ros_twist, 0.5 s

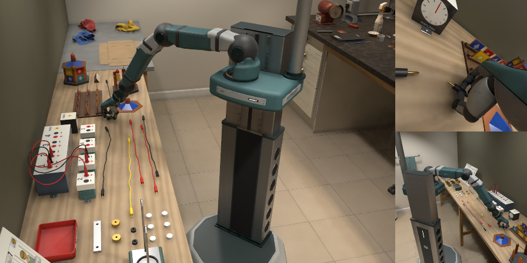R 141 -677 -5, -6 -2 -100, 19 -98 1, 0, tips 18 38 104, 19 58 107, 6 44 68. Base. Camera 1353 645 947, -72 -47 -50, -55 83 1

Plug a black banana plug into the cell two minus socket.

twist: {linear: {x: 0.005, y: 0.004, z: 0.032}, angular: {x: -0.02, y: 0.02, z: 0.03}}
gripper: {position: 0.000}
thumb: {thumb_x: 0.000, thumb_y: 0.000, thumb_z: 0.000}
index: {index_x: 0.000, index_y: -0.001, index_z: -0.002}
middle: {middle_x: 0.000, middle_y: 0.000, middle_z: -0.009}
cmd_vel: {linear: {x: 0.000, y: 0.000}, angular: {z: 0.000}}
